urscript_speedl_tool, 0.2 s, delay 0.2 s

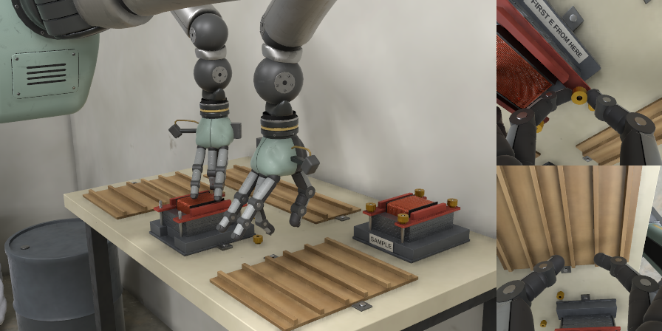R 43 369 986, 1 100 1, -83 1 -56, 34, tips 0 -27 145, 23 102 129, 0 25 146, -23 101 131. L -76 392 1279, 0 100 0, 19 0 98, 14, tips 0 17 145, 23 -102 129, 0 -15 146, -23 -97 134. Base. Camera 470, -1 27 96, 100 3 0

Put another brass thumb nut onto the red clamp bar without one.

speedl(in_tool([0.000, 0.000, 0.000, 0.00, 0.00, 0.00]), a=5) # right
rq_move(186) # right
set_thumb([0.000, 0.000, 0.000]) # right
set_index([0.000, 0.000, 0.000]) # right
set_middle([0.000, 0.000, 0.000]) # right
set_ring([0.000, 0.000, 0.000]) # right
speedl(in_tool([0.002, 0.000, -0.036, 0.00, 0.00, 0.00]), a=5) # left
rq_move(219) # left
set_thumb([0.000, 0.013, 0.002]) # left
set_index([0.000, 0.000, 0.000]) # left
set_middle([0.000, -0.011, -0.002]) # left
set_ring([0.000, 0.000, 0.000]) # left
set_base([0.000, 0.000, 0.00])
